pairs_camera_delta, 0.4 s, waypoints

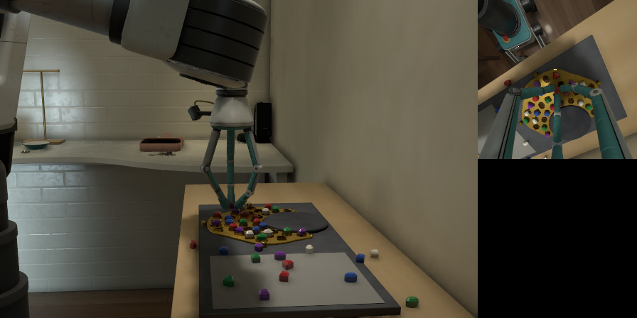R -14 84 968, 0 99 17, 83 -9 55, 11, tips 0 -12 199, 10 6 200, -10 5 200. Base. Camera 301, 0 -98 -17

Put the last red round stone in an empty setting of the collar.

position x=-1 y=+3 z=+12 rotation rx=+0.6 ry=+0.5 rz=+0.1 grip=-11 thumb thumb_x=+0 thumb_y=+3 thumb_z=+0 index index_x=-4 index_y=-3 index_z=-2 middle middle_x=+4 middle_y=-3 middle_z=-2 | base forward=+0 left=+0 turn_left=+0.0
